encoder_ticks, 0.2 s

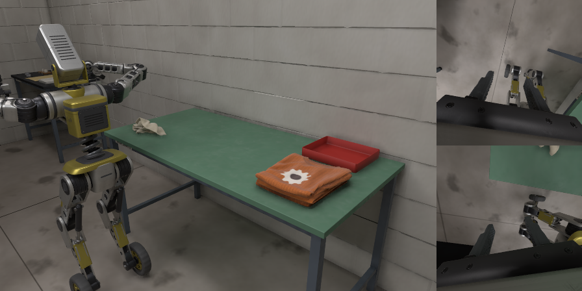R joints 115 63 -93 123 -71 99 -49, 341 -241 1032, 0 0 -100, -94 -35 0, 60. L joints 111 58 -82 114 112 -109 60, 363 240 1082, 0 0 -100, -1 -100 0, 60. Torso joints 372. Base. Camera -1570 687 1506, 64 -67 -36, -73 -68 -2
3351,2769,985,3450,1244,3180,1489,60,3309,2708,1119,3340,3318,810,2727,60,372,0,0,2048

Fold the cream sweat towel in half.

3352,2770,985,3451,1244,3180,1490,60,3310,2708,1119,3341,3318,810,2728,60,372,0,0,2022
